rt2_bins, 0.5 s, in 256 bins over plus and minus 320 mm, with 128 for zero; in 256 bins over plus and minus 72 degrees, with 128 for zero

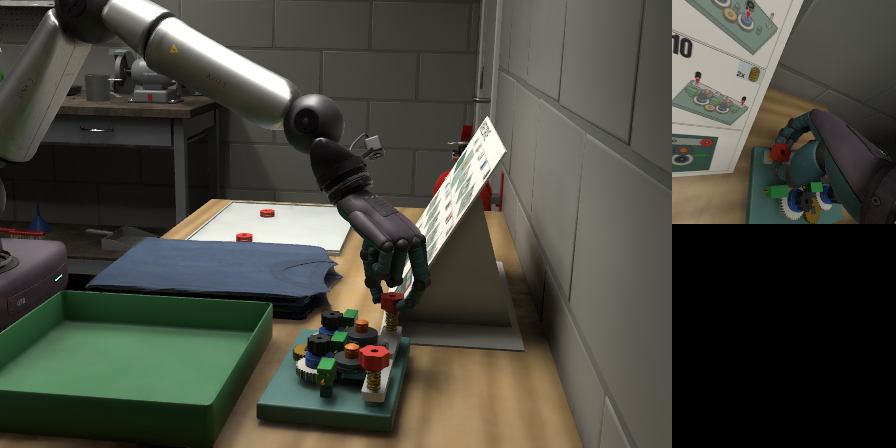R 698 -125 85, 0 2 -100, 88 -47 -1, 23, tips 15 28 124, 25 66 125, 6 66 125, -9 40 60, -21 39 54. Base. Camera 733 -1094 412, -11 97 -24, 99 11 2

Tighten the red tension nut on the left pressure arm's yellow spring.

0 128 129 128 128 128 52 232 128 128 128 128 128 128 128 128 128 128 128 127 128 128 127 128 128 128
